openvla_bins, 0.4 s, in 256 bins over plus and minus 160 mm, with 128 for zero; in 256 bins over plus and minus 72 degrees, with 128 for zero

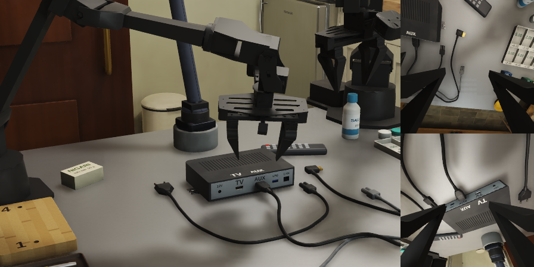R 102 33 1186, -4 81 58, -100 -3 -2, 66. L 279 -94 1227, 6 93 37, 85 -24 46, 66. Camera 514, -1 -95 -33

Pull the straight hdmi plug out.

132 149 136 134 93 118 255 128 128 128 128 128 128 255
